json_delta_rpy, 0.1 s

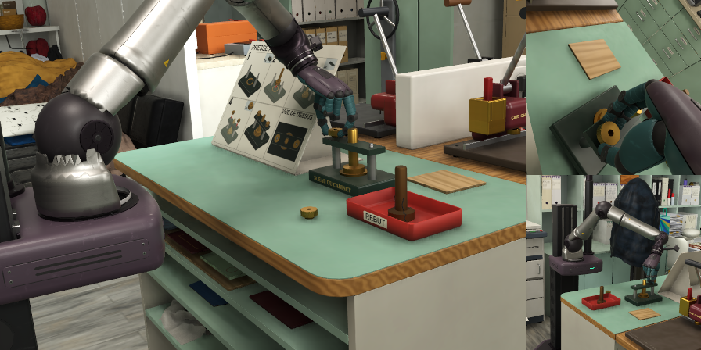R 599 234 107, 0 0 -100, 52 -85 0, 23, tips 14 27 124, 24 66 125, 6 65 125, -10 43 56, -22 42 51. Camera -53 -908 382, 38 89 -27, 91 -41 -7

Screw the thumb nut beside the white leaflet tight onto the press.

{"arm": {"position": {"x": 0.2, "y": -0.2, "z": -0.3}, "rotation": {"roll": 0.0, "pitch": 0.2, "yaw": 10.4}, "grip": 0.30, "thumb": {"thumb_x": 0.0, "thumb_y": -1.0, "thumb_z": 0.1}, "index": {"index_x": 0.1, "index_y": 1.6, "index_z": 0.1}, "middle": {"middle_x": 0.0, "middle_y": 1.6, "middle_z": 0.1}}}
